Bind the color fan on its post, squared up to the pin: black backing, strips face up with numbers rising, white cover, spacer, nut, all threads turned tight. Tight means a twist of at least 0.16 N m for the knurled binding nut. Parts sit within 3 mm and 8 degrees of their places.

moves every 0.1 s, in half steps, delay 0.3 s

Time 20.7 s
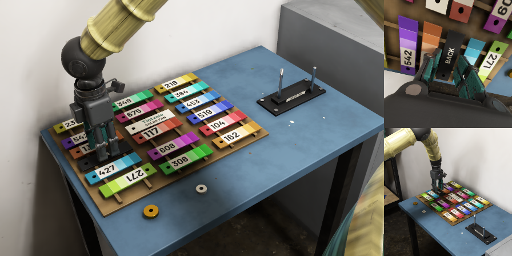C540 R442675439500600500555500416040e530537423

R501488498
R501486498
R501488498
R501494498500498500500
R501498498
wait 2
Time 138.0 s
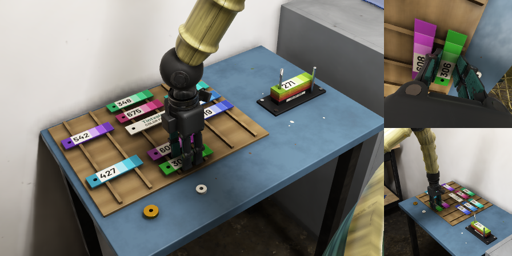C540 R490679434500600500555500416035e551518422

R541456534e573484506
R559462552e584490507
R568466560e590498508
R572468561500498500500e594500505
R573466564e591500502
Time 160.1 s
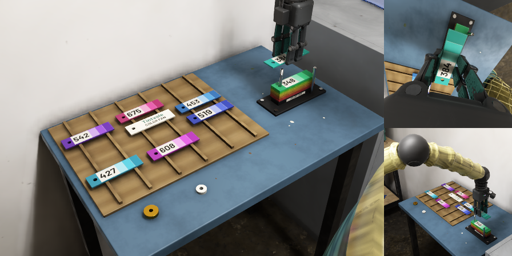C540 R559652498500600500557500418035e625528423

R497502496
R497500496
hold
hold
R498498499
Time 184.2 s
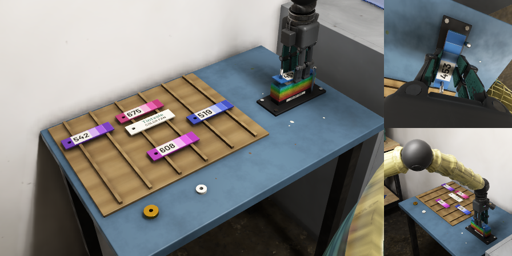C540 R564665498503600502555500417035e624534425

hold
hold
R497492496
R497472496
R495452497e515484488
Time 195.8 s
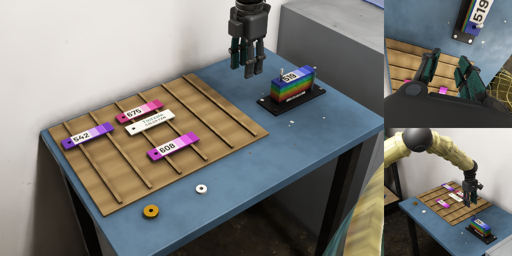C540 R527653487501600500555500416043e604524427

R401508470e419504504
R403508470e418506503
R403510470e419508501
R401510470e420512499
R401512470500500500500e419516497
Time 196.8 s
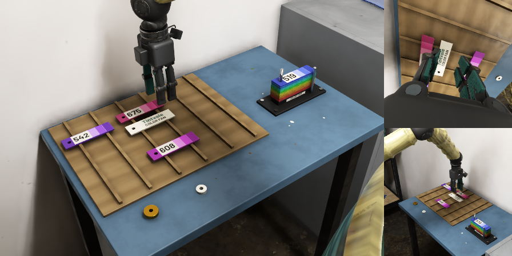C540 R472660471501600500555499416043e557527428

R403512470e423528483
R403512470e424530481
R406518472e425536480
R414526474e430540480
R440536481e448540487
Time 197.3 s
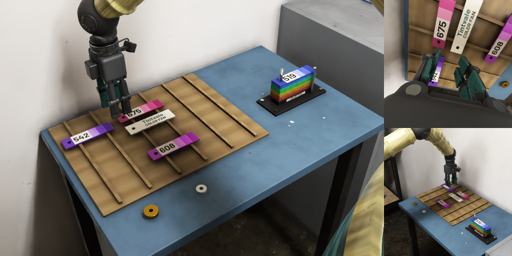C540 R445664463501600500555499416043e535534424

R469538491e469534495
R490528497
R500514500
R502506501
R500502500
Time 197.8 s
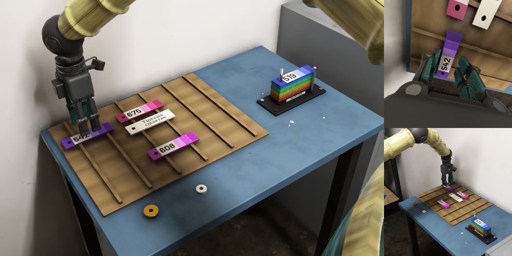C540 R428672458501600500555499416043e519545420

hold
hold
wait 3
R501498498
hold
hold
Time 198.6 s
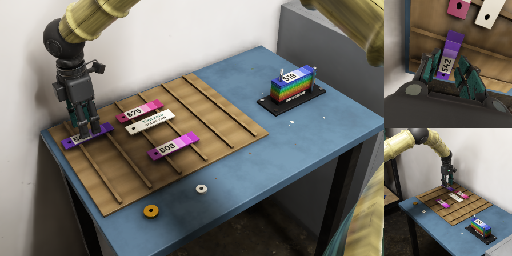C540 R428674458500600500555500416044e518546420

hold
R499510497
R499518497
R500522500
R500518500
R498514499
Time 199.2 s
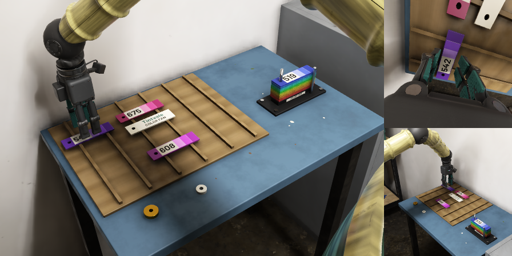C540 R428674458500600500555500416043e518546420

R498508499
hold
hold
hold
R501500498500500500485
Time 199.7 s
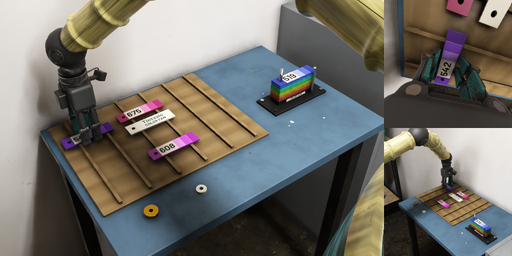C540 R428679458500600500555500416043e516549420

hold
R500498500
hold
R500490500
R503472499500500500492
R514458503e526472507
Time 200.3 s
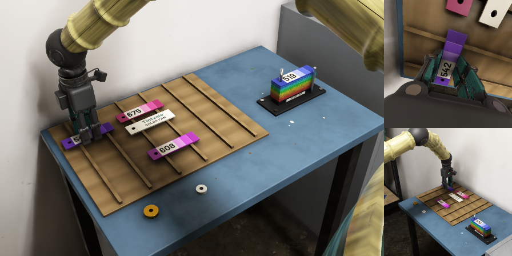C540 R428679458500600500555500416035e516549420

R534456508
R559464517
R582472524
R595478529e579462522
R602478530e585468523
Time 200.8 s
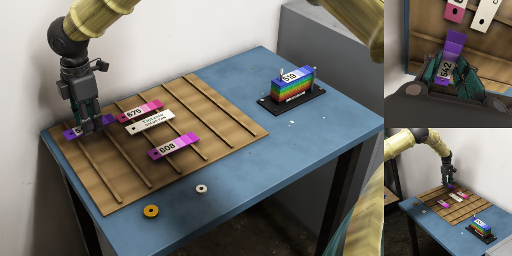C540 R432671459500600500555500416035e521543421

R602478530e585468519
R602478530e584470516
R602478530e586472512
R603478528501498498500e585476510
R602478530
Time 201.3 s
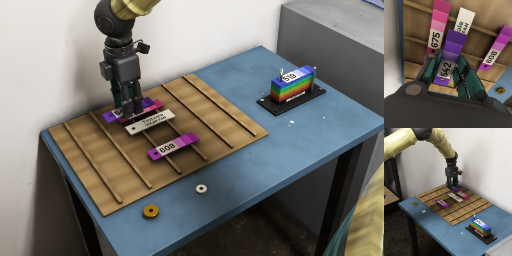C540 R458665467500600500555500416035e543532426

R602478530
R602478530498500499500e590486504
R602478530e593492503
R602480530e589492498
R602478530e588492495
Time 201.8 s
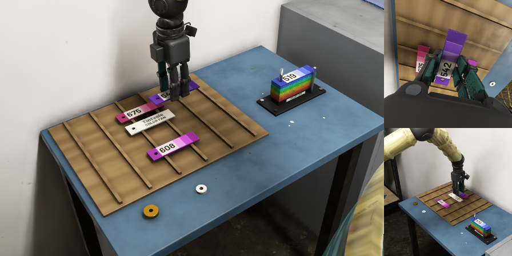C540 R486659475500600501556501417035e567525428

R600478529501498498500e587494493
R602478530e586496490
R603484530e584502489
R603488532e581506487
R602492530e579510486
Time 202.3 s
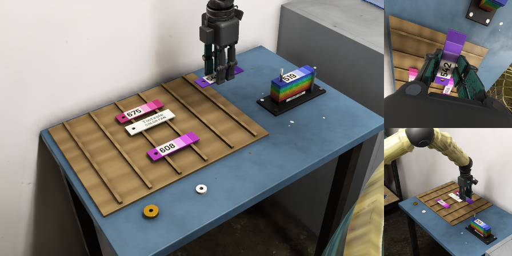C540 R515653484500600500556500417035e593523428

R602494530e577514486
R600498529
R595502529
R579506525e553520489
R556510518500498500500
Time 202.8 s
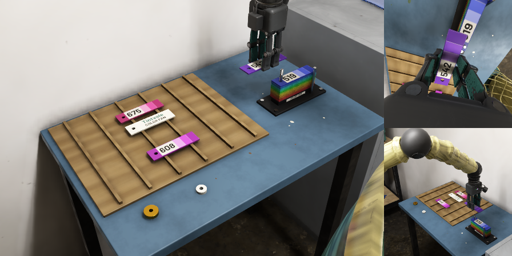C540 R544651492500600500556500417035e617526424

R534512508
R512508504501500498500
R498504499
R496500495
R496498495
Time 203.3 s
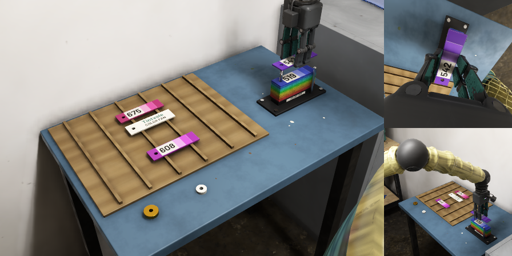C540 R563653498500600500557500418035e630531422

hold
hold
hold
hold
hold
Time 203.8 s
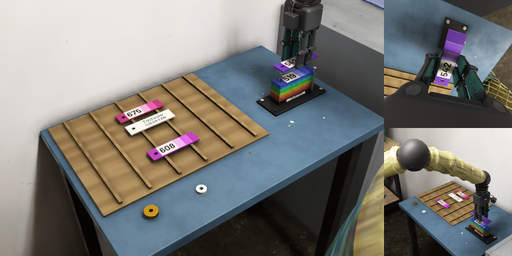C540 R563654498500600500557500418035e629530422

R501506498
R502514501
R504524502
R502534501
R503548499501504498500e489518512
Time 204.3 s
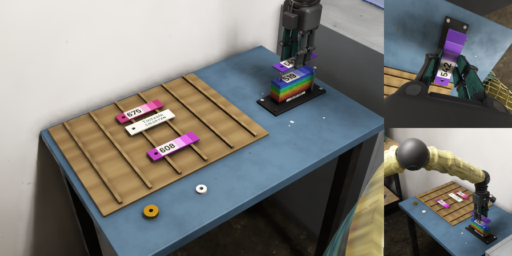C540 R563654498501600500557500418035e629530422

R503550499502506496500e485516512
R501528498e490508506
R501512498e501508503
Re505512503
hold
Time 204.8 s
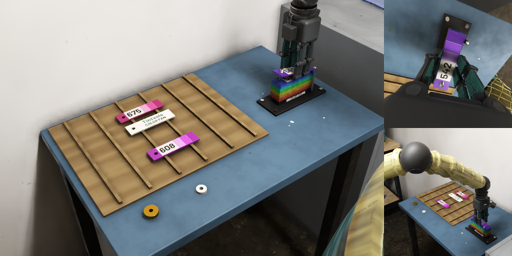C540 R563663498501600500555499417036e627534425

hold
hold
hold
hold
hold
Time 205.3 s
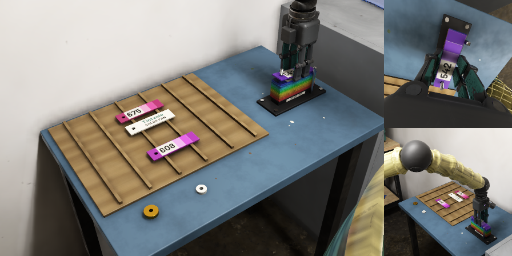C540 R563664498501600501555500417035e626534425

hold
R500500500500500500500
hold
hold
hold
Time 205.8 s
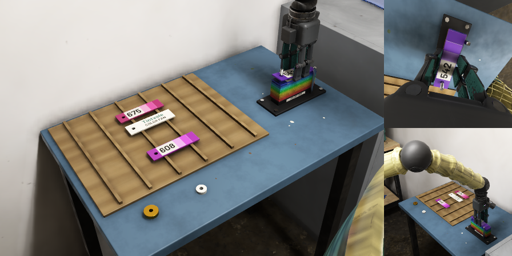C540 R563664498501600501555500416035e626534425

hold
R498498499500500500500
hold
hold
R500500500
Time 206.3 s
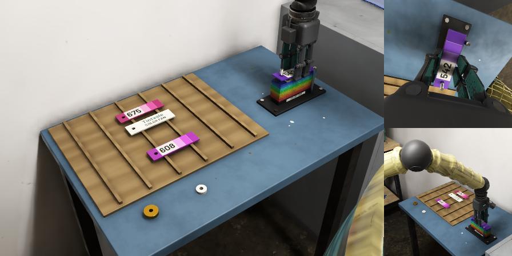C540 R563664498502600501555500417035e625533425

R500500500500500500510
R499504497499500502508
R499506497498502504500
R501502498498502504500
hold
hold
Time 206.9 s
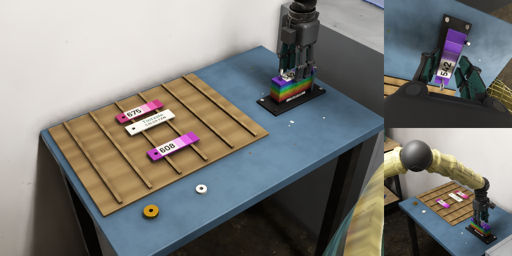C540 R563664498501600501555500417043e625534425

R497490496
R497470496
R494452495e511482488
R481440488e507474486
R465446476e495468488
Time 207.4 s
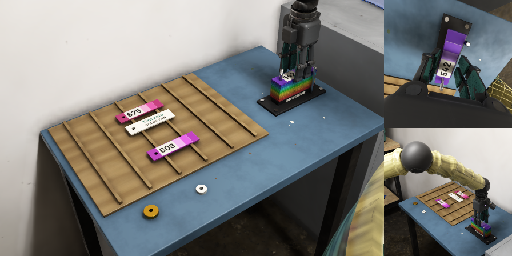C540 R563663498500600500555500416043e627534425

R443468462e475470496
R426494451e457478505
R416508444e445484510
R413514442e440486512
R415516443e437488513
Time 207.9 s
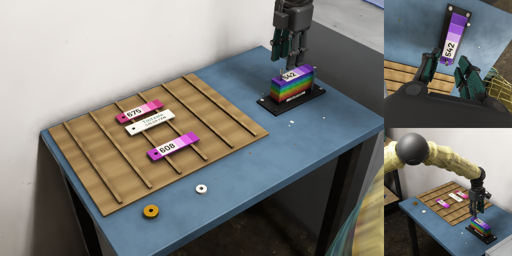C540 R554652492500600500555500416043e625526421

R416516446e435490514
R417518446e434492511
R417520446e428492508
R414518445e423492506
R413514442500500500500e421492505
